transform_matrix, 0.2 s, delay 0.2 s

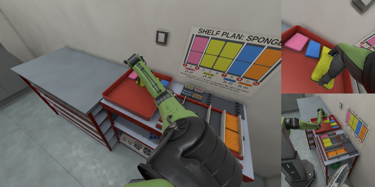R 515 -565 107, 0 0 -100, 1 -100 0, 96, tips 15 -10 123, 21 102 125, 4 103 125, -13 99 121. Base. Head -49 46. Camera 105 -62 617, 46 -52 -72, -75 -66 0
matrix: 1.000 0.012 0.001 0.515 0.012 -1.000 -0.001 -0.565 0.001 0.001 -1.000 0.107; gripper: 0.096; thumb: 0.015 -0.010 0.123; index: 0.021 0.102 0.125; middle: 0.004 0.103 0.125; ring: -0.013 0.099 0.121
base: 0.000 0.000 0.000
head: -0.851 0.798

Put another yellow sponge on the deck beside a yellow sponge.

matrix: 1.000 0.013 0.004 0.514 0.013 -1.000 -0.001 -0.565 0.004 0.001 -1.000 0.108; gripper: 0.094; thumb: 0.015 -0.007 0.124; index: 0.021 0.101 0.126; middle: 0.004 0.102 0.125; ring: -0.013 0.097 0.121
base: -0.113 0.007 -0.126
